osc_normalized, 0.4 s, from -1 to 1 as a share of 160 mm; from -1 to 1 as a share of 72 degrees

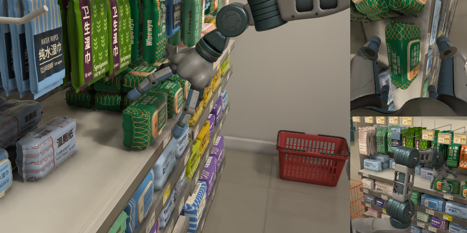R 642 -161 94, 59 0 -81, -57 71 -42, 160, tips 0 -93 158, 93 0 158, 0 93 158, -93 0 158. Camera 370 807 443, 23 -91 -36, -97 -25 3

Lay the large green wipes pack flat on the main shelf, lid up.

[0.125, -0.016, -0.067, 0.003, 0.015, -0.007, -1.00, 0.000, 0.000, 0.000, 0.000, 0.000, 0.000, 0.000, 0.000, 0.000, 0.000, 0.000, 0.000]
